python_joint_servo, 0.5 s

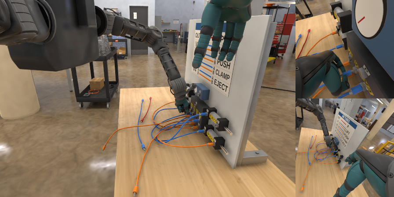R joints 107 62 -94 95 -53 75 148, 511 -244 513, -17 7 -98, 39 92 0, 96, tips 15 -12 123, 21 106 124, 4 106 125, -13 107 122. L joints 71 54 -117 96 -133 65 4, 485 365 67, 43 -19 -88, 32 -88 35, 2, tips 17 -34 107, 19 -58 108, 7 -45 63, -11 -44 56. Torso joints 570. Base. Camera 478 -629 575, -22 90 -38, 97 24 0
right.servo_j([1.869, 1.086, -1.640, 1.652, -0.923, 1.301, 2.585])
right.gripper.move(0.096)
right.move_thumb(0.015, -0.012, 0.123)
right.move_index(0.021, 0.106, 0.124)
right.move_middle(0.004, 0.106, 0.125)
right.move_ring(-0.013, 0.107, 0.122)
left.servo_j([1.242, 0.945, -2.038, 1.682, -2.317, 1.138, 0.071])
left.gripper.move(0.002)
left.move_thumb(0.017, -0.034, 0.107)
left.move_index(0.019, -0.058, 0.108)
left.move_middle(0.007, -0.045, 0.063)
left.move_ring(-0.011, -0.044, 0.056)
torso.move(0.570)
base.move(0.000, 0.000, 0.000)

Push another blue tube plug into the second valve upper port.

right.servo_j([1.869, 1.082, -1.639, 1.648, -0.923, 1.299, 2.584])
left.servo_j([1.254, 0.944, -2.027, 1.661, -2.309, 1.136, 0.056])
left.gripper.move(0.000)
left.move_thumb(0.021, -0.056, 0.093)
left.move_index(0.023, -0.037, 0.092)
